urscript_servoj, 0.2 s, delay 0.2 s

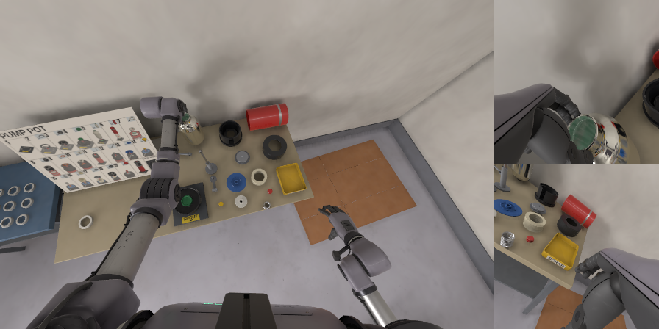R joints -53 35 131 7 -38 22, 229 -340 172, 0 0 -100, 99 15 0, 96, tips 15 -12 123, 26 105 124, 5 106 125, -16 106 122, -40 102 103. L joints 43 6 54 7 -61 -4, 706 327 244, -1 -1 -100, -100 -1 1, 46, tips 15 -15 124, 23 -79 125, 5 -75 125, -12 -41 57, -27 -39 52. Torso joints 558. Base. Camera 214 1 924, 35 1 -94, 2 -100 0
servoj([-0.9303, 0.6060, 2.2890, 0.1224, -0.6681, 0.3898]) # right
rq_move(0) # right
set_thumb([0.015, -0.012, 0.123]) # right
set_index([0.026, 0.105, 0.124]) # right
set_middle([0.005, 0.106, 0.125]) # right
set_ring([-0.016, 0.106, 0.122]) # right
set_little([-0.040, 0.102, 0.103]) # right
servoj([0.7587, 0.1041, 0.9398, 0.1199, -1.0629, -0.0633]) # left
rq_move(132) # left
set_thumb([0.015, -0.015, 0.124]) # left
set_index([0.023, -0.079, 0.125]) # left
set_middle([0.005, -0.075, 0.125]) # left
set_ring([-0.012, -0.041, 0.057]) # left
set_little([-0.027, -0.039, 0.052]) # left
set_torso([0.558])
set_base([0.000, 0.000, 0.0000])

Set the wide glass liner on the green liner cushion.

servoj([-0.9310, 0.6042, 2.2891, 0.1225, -0.6678, 0.3878]) # right
servoj([0.6766, 0.1501, 1.2296, 0.2466, -1.2738, -0.1853]) # left
rq_move(171) # left
set_thumb([0.017, -0.043, 0.118]) # left
set_index([0.022, -0.062, 0.122]) # left
set_middle([0.005, -0.060, 0.120]) # left
set_ring([-0.012, -0.042, 0.056]) # left
set_little([-0.027, -0.040, 0.051]) # left
